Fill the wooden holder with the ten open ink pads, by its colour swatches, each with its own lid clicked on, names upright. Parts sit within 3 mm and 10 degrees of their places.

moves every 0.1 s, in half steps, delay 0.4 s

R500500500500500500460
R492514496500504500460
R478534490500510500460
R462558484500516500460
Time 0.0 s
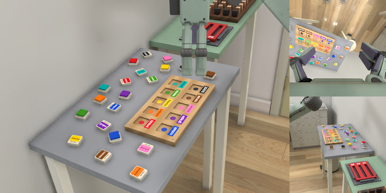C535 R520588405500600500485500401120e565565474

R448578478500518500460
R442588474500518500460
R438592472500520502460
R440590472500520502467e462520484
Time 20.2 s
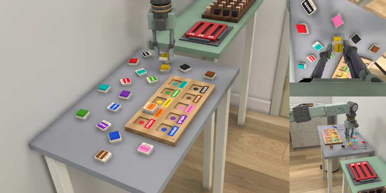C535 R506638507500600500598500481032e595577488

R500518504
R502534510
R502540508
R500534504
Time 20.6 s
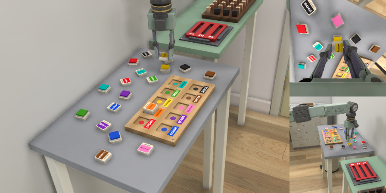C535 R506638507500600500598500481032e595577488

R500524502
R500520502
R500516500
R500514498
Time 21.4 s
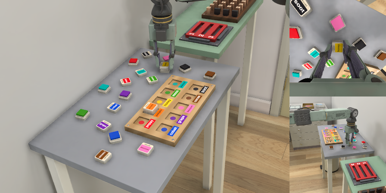C535 R506648509500600500598500481032e595582490

R500546500
hold
hold
R500500500
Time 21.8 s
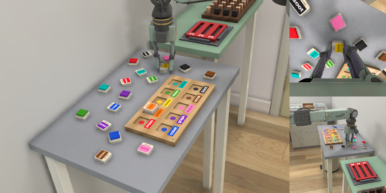C535 R506649509499600500598501481032e594582490

R500458498
R498434476500506500500
R496438448500512500500e502480494
R489464420500516500500e500496500
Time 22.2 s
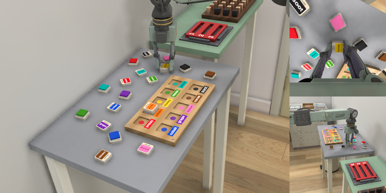C535 R506649509500600500598500481032e594582490

R485484404498518500500e494494498
R485492392500518500500e488486494
R485498390500518500500e482506500
R485502392498516500500e476512502
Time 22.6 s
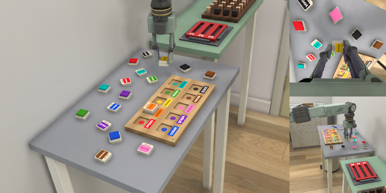C535 R505638499500600500597500474032e595578489

R487502398498516500500e472502496
R487502408498518500500
R490504428498518500500
R494504454498514500500
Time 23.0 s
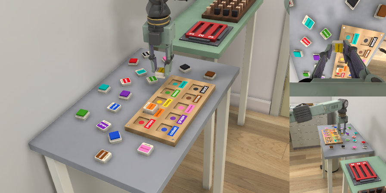C535 R502637477500600501593501462032e592578488

R498502472500510500500
hold
R498500498
hold
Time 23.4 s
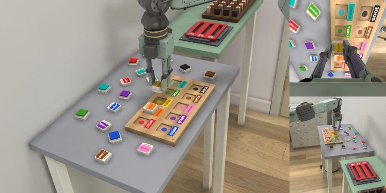C535 R500638461500600500588500452032e588576487

hold
hold
R500516500
R500532500
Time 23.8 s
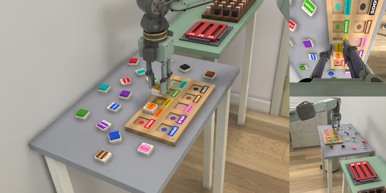C535 R500638459500600500586500450032e586575486

R500536500
R500526500
R500518500
R500514500
R500512500
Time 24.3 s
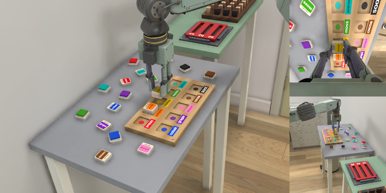C535 R500642459500600500586500450032e586577487

R500510500
hold
hold
R500504500500500500510
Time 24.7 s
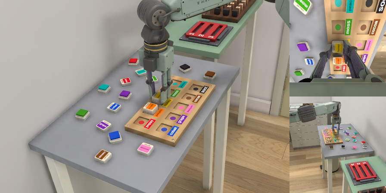C535 R500646459500600500586500450032e586578487

R500502500500500500509
R500500500
R500492500
R500476500
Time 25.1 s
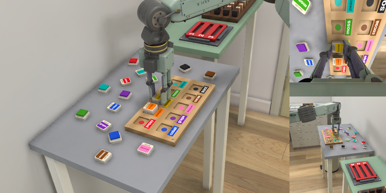C535 R500646459500600500586500450033e586579487

R498462502500498500500
R490464514502488500500
R478476528502476500508
R466490542504468502500
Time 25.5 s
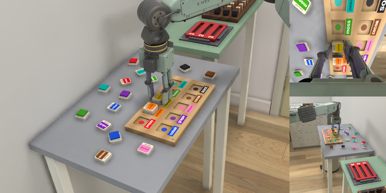C535 R500645459500600500586500450041e586578487

R456496552504466504500
R454498556504466502500
R454500558504466502500
R452500558504464504500
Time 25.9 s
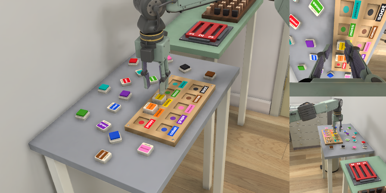C535 R495639465499600502593501463045e584577486

R452502556504464506500
R452504558504464506500
R454508556504466504500
R460512550504464504500
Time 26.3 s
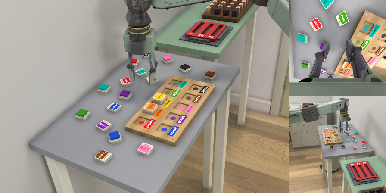C535 R486639477497600503599504488049e577581486

R468514538504466506500
R478514524504474506500
R488510514502482504500
R494504506502490502500
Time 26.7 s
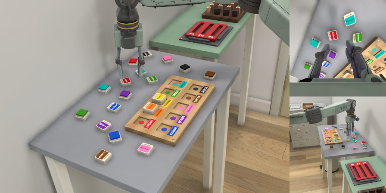C535 R476640488493600504599506515049e571585485

hold
R500500500
hold
hold
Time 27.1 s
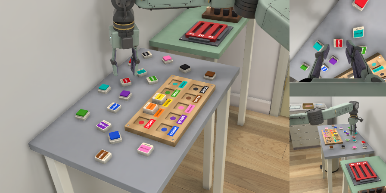C535 R473642492490599504595508529049e569588485

hold
R500516500
R500534500
R500542500
R500536500500502500474
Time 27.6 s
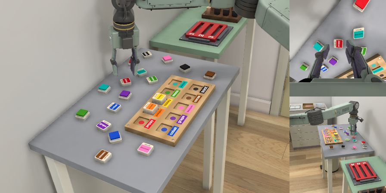C535 R473642492490599504595508529049e569588485

R500520500
R500510500
hold
hold
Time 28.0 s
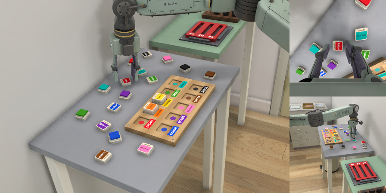C535 R473650492490599504595508529049e570591486

hold
hold
hold
R500478500
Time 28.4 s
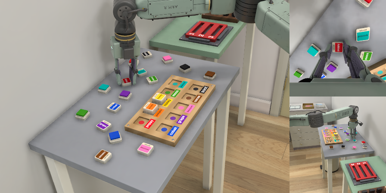C535 R473651492490599505596508528033e570591486

R502456502
R504442518500510500500
R506446538500522500500
R510460560498528500500
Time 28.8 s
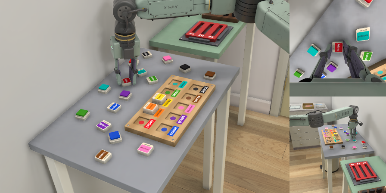C535 R473649492490599505596509528032e570591486

R512478576500530500500
R515492582500532500500
R515498582502532500500
R512500570502532500500
